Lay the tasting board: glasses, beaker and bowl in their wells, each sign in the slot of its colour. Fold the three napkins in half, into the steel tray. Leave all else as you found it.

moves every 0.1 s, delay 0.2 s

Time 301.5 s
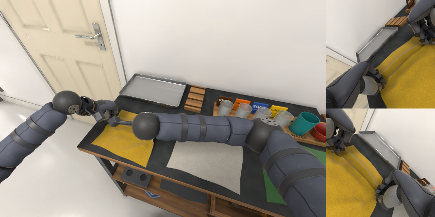C545 R494620333501600502517498598000t516534623i521547624m504547624r487549622l471551610e570580304 L450620350501600502450502413000t515458624i521447626m504447625r488447622l472445610e385595271 E507546

R499497498i499517498r501512498l501513499 L500497499i500487499m500486499r501490499
R498498497m500508499r501505499l502508499 L499497498r500493499l501495499
R498499496 L499497497
R498500496499501500500m500503500 L499498497500501500500r500497500
R497500496 L499500497
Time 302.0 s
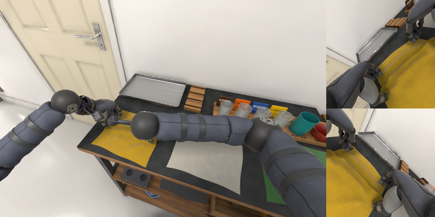C545 R494618332501600502518498598055t515511624i521582626m504580625r487582622l471583610e569580304 L449619349501600502449502414053t515487625i521419626m504420625r488421622l472417610e385594271 E507546

R497501497500501501500 L499501497499501501500
R498501497500501501500 L499502497
R498502496 L500503498500501500500
R497502496 L500503499
R497503497500501500500 L499503499
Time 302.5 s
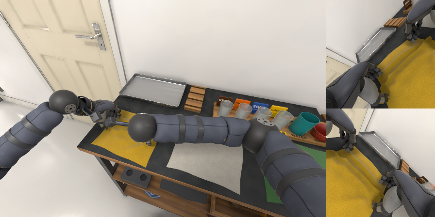C545 R493619330500600502520498598058t515511624i521583625m504583625r487584622l473586610e568581304 L449619347500600501448501415054t515488624i521419626m504419625r488418622l472416609e384593270 E507546

R498504498 L499503500
R499504498 L500504500499501500500
R500504499499501500500 L501504500
R500504500 L501503500500501500500
R500505500 L500503500
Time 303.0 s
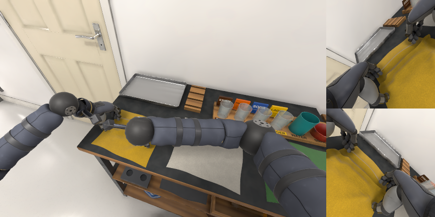C545 R491620329500600501521499598058t515511624i521583625m504583625r487584622l473586610e566582303 L449621347501600501447501415054t515488624i521419626m504419625r488418622l472416609e383594269 E507546

R500505500 L500504500500501501500
R501504500500501500500 L500504500
R501503500
R500503500 L500502499
hold
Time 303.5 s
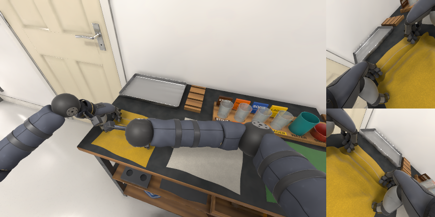C545 R491623329500600500522499598058t515511624i521583625m504583625r487584622l473586610e566583303 L449623347500600501446501416054t515488624i521419626m504419625r488418622l472416609e384594269 E507546

hold
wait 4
L500501500
R500502500 L500502500
L500503500
R501502499 L500503500
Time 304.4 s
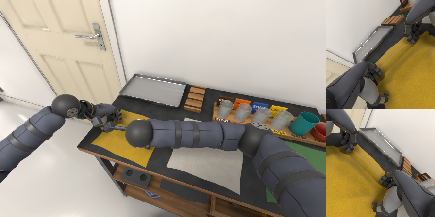C545 R491623329500600500522499597058t515511624i521583625m504583625r487584622l473586610e566584303 L449624347500600501446501416054t515488624i521419626m504419625r488418622l472416609e383594269 E507546

R501501500 L501503500
R500502500 L501504500
R500503500
R500504500 Lt501499500
R500506501 L500504500
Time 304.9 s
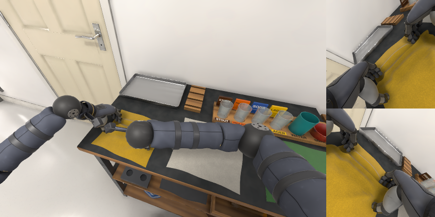C545 R491625329500600501522499597058t515511624i521583625m504583625r487584622l473586610e566584303 L449625347500600501446501416054t514488624i521419626m504419625r488418622l472416609e384595269 E507546

Lm501499500
R500505500t501502500i500499500r500495500l500496499 Lt501498500i500501500m501500500r500504500l500504500
Rt501508500i500497500m500499500r500494500l500494499 Lt501491500i500504500m500502500r500506500l500506500
R500504500t501513500i500494500m500497500 L500505500t501485498i500508499m500504499
Rt501515499i500493500m500496500l500498500 Lt502481498i500510499m500505500
Rt502517498i500492499m500495499r500498500l500499500 L500504501t502481498i500510499m500505500r500502500l500502500
Rt502516498i500493499m500495500r500497500l500497500 Li500509499m500505500r500504500l500505500
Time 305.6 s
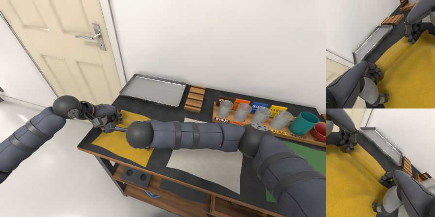C545 R491625329500600501522499597056t514512624i521581625m504583625r488579622l473580609e566584303 L448625348500600501446501416052t514487624i521420626m504420625r488423622l472421609e384595269 E507546

Rt501513498i500492499m500494500r500496500l500496500 L500504500t500495499i500507499r500504500
Rt500506499r500495500l500495500 Lt499503501i500503500m500501500r500501500l500501500
Rt500500501i500495500m500496500r500495500l500495500 Lt499510501i500500501m500499500r500497500l500497500
Rt499486502i500503501m500501501r500504500l500504500 Lt499513502i500498501m500498501r500496500l500495500
Ri500504501 Lt499512502
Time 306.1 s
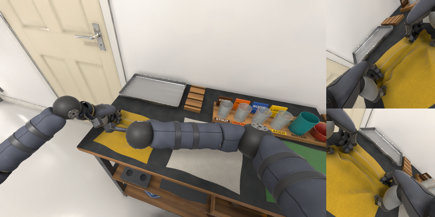C545 R491625329500600501522499597032t516529622i521575625m504577625r488574622l473576609e566584302 L449625348501600502446502416029t516469622i521426625m504426625r488428622l472426609e384595268 E507546

R500500500500500500500t499486502i500505501 L500500501500500500500t500510501i500498500
Rt500488501l500502500 Lt500510501r500499500
R500501501t500490501i500502500 Lt500509501
Rt500491500i500499499 Lt500507501
Rt500492500
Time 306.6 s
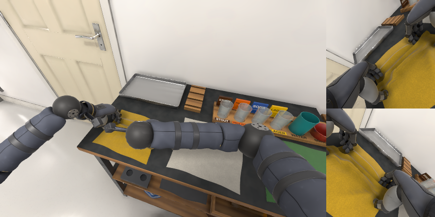C545 R491624329500600502522498597045t515519624i521579626m504578626r488578622l472580609e566584302 L449624348501600502446502416042t515481624i521424626m504424625r488424622l472421609e384595268 E507546

Rt500493500 Lt500505500
Lt500504500
Rt501500500i500499500m500499499r500499500l500499500 L500502499t500502500m500501500r500501500l500501500
R500502499t501506500i500497500m500498499r500494500l500494500 Lt500499500i500501500m500500499
Rt501515498i500493499m500496499 L500503499m500500499
R500503500t502522496i500490498m500494499 Lm500499500
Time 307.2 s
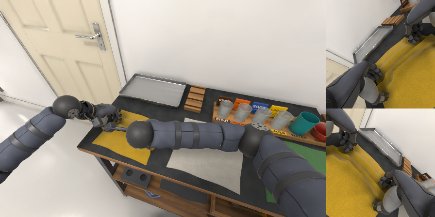C545 R491624329500600501523499597050t515513624i521578625m504578625r488578622l472580609e566584302 L449624348501600502446502416046t515485625i521423625m504424626r488423622l472421609e384595268 E507546

Rt501518497i500492499r500497500l500497500 L500504500t500499500m500500501
Rt501509499i500496500m500496500r500496500l500496500 Lt501500500
R500502501t500499501m500497501r500495500l500495500
R500503500t499495502r500495500l500495500 Lt501499500
R500504500i500501501m500498501r500496500l500496500
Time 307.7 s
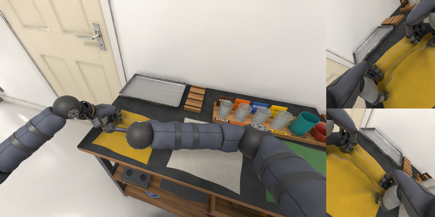C545 R491625329500600502522498597022t516532621i521567624m504571624r488571622l472573609e566585302 L449624348500600501446501416044t514483624i521424625m504424626r488424622l472422609e384595269 E507546

Rt499495502r500497500
Rt499494502m500498501r500498500l500498500 Lt501498500m500500499
Rr500498500l500498500 L500505501
Rm500498500r500498500l500498500
Rm500498500 L500504500
Lt501500500i500498500m500498501r500497500l500497500
R500503499t499492501i500502500m500501500r500503500l500503501
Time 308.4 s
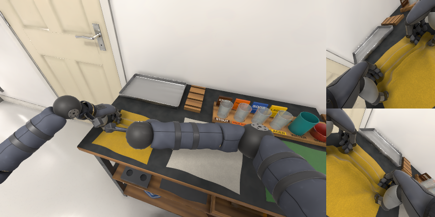C545 R491625330500600502523498597023t516531623i521568625m504569625r488563622l472565609e566584303 L449625348500600501446501416044t515483624i521424626m504424625r488424622l472422609e384595269 E507546

R500502499t499488501i500507500m500505500r500510500l500510501
R500501499t499485501i500510500m500509500r500514500l500513500 Lt501501500m500499500
Rt499485501i500509500m500509500r500513500l501512499 Lm500498500
Rt500486501
Rt500488501m500502500 Lt502501500
Rt500489501
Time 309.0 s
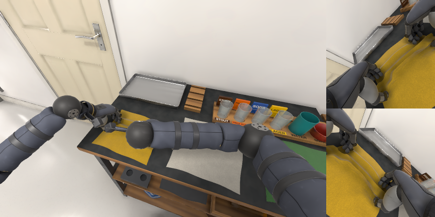C545 R491625330500600502523498597041t515522623i521577625m504577625r488576622l472578610e566584303 L449624348500600501446501416046t515484624i521422625m504423625r488421622l472419610e384595269 E507546

Rt500489500i500502500m500502500r500502500l500503500 Lt502504501i500497500m500496500r500498500l500498500
Rt500489500r500503500
R500503499t500490500 Lt502505501i500497500m499496500
R499504499 Lm500499500
R499504499t500491500i500503500m500503500r500502500l500503500 Lt502508500i500498500m500499500r500497500l500497500
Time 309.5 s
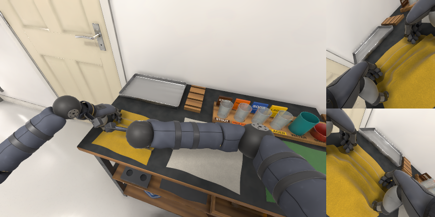C545 R491624330500600501523499597053t515512624i521580625m504580625r488581622l473583609e566584303 L449624348500600502446502416049t515484624i521420625m504419625r488420622l472418610e384595269 E507546

Rr500502500 Li500498500
Lt502509500
Lt502510500
Rt501489500i500503501m500502501r500503500l500502500 Lt502512500i500498500m500498500r500498500l501498500
Lt502513500i500497500m500497500
